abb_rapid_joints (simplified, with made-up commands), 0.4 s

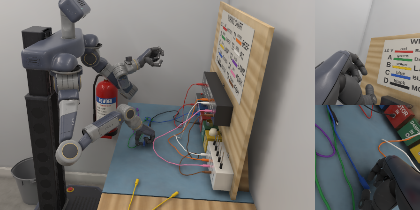R joints 69 43 -97 117 36 -69 14, 420 -131 4, -1 -1 -100, 86 52 -1, 10, tips 17 29 106, 17 65 108, 7 44 74, -10 41 66, -21 40 59. L joints 11 47 -66 123 117 98 -90, 486 104 384, 99 0 -15, -11 -68 -73, 11, tips 18 -28 106, 18 -66 108, 6 -43 74, -10 -40 66, -22 -39 60. Torso joints 559. Base. Camera 465 -1362 786, 0 91 -41, 100 3 7
T_ROB_R: MoveAbsJ [69.5,42.9,-96.9,117.0,35.9,-69.3,13.5], v10, fine, tool0;
T_ROB_R: g_MoveTo 10.5;
T_ROB_R: Set_thumb [17.1,28.8,106.4];
T_ROB_R: Set_index [17.5,64.9,107.9];
T_ROB_R: Set_middle [6.7,43.6,74.1];
T_ROB_R: Set_ring [-9.6,40.5,66.0];
T_ROB_R: Set_little [-21.0,39.5,59.4];
T_ROB_L: MoveAbsJ [10.6,47.1,-66.1,122.5,116.8,97.8,-89.7], v10, fine, tool0;
T_ROB_L: g_MoveTo 11.3;
T_ROB_L: Set_thumb [17.7,-28.3,106.5];
T_ROB_L: Set_index [17.5,-65.9,107.5];
T_ROB_L: Set_middle [6.3,-43.3,74.0];
T_ROB_L: Set_ring [-9.9,-40.2,66.2];
T_ROB_L: Set_little [-21.7,-38.8,59.5];
Set_torso [559.3];
Set_base [0.0,0.0,0.0];

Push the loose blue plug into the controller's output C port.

T_ROB_R: MoveAbsJ [70.4,42.0,-98.5,115.9,34.8,-67.8,13.0], v30, fine, tool0;
T_ROB_R: g_MoveTo 10.1;
T_ROB_R: Set_thumb [17.2,28.8,106.4];
T_ROB_R: Set_index [17.5,64.7,108.0];
T_ROB_R: Set_middle [6.7,43.6,74.2];
T_ROB_R: Set_ring [-9.7,40.5,66.1];
T_ROB_R: Set_little [-20.7,39.5,59.4];
T_ROB_L: MoveAbsJ [10.6,47.1,-66.1,122.5,116.8,97.9,-89.7], v10, fine, tool0;
T_ROB_L: g_MoveTo 11.0;
T_ROB_L: Set_thumb [18.0,-28.4,106.4];
T_ROB_L: Set_middle [6.3,-43.3,74.2];
T_ROB_L: Set_ring [-10.0,-40.2,66.0];
T_ROB_L: Set_little [-21.5,-38.7,59.6];
Set_base [0.1,-0.1,0.0];
